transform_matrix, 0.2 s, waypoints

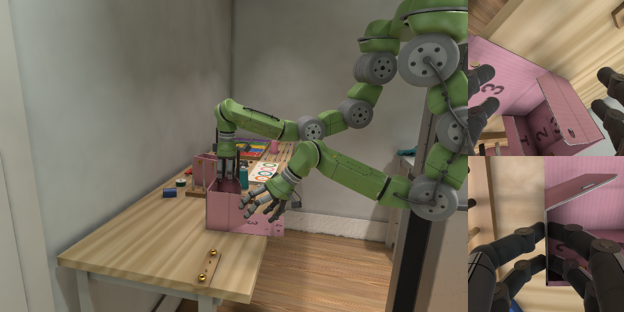R 586 -92 124, 0 -1 -100, 1 100 -1, 0, tips 19 -5 146, 18 6 146, -18 6 146, -18 -5 145. L 453 90 82, 59 -5 -81, 62 68 40, 97, tips 19 57 147, 18 -57 147, -18 -57 147, -18 57 147. Base. Camera 403 958 487, 14 -96 -25, -99 -15 2
right matrix: -1.000 0.010 -0.001 0.586 0.010 1.000 -0.005 -0.092 0.001 -0.005 -1.000 0.124; gripper: 0.000; thumb: 0.019 -0.005 0.146; index: 0.018 0.006 0.146; middle: -0.018 0.006 0.146; ring: -0.018 -0.005 0.145
left matrix: -0.525 0.618 0.586 0.453 0.735 0.676 -0.054 0.090 -0.429 0.402 -0.809 0.082; gripper: 0.097; thumb: 0.019 0.057 0.147; index: 0.018 -0.057 0.147; middle: -0.018 -0.057 0.147; ring: -0.018 0.057 0.147
base: 0.000 0.000 0.000

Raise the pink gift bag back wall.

right matrix: -1.000 0.010 0.001 0.586 0.010 1.000 -0.005 -0.092 -0.001 -0.005 -1.000 0.121; thumb: 0.019 0.025 0.125; index: 0.018 -0.036 0.112; middle: -0.018 -0.034 0.114; ring: -0.018 0.034 0.115
left matrix: -0.532 0.612 0.585 0.453 0.730 0.681 -0.050 0.069 -0.429 0.401 -0.809 0.076; gripper: 0.098; thumb: 0.019 0.056 0.147; index: 0.018 -0.057 0.146; middle: -0.018 -0.057 0.146
